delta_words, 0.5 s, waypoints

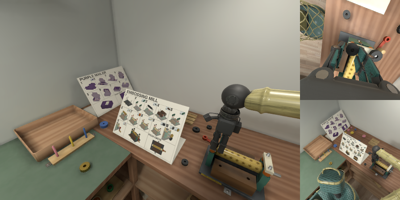R 296 433 406, -1 100 1, 56 0 83, 39. Base. Camera 597, 0 47 88, 100 0 0

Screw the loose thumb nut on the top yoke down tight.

R left 11 away 17 tipaway 0 close 1 B500500500
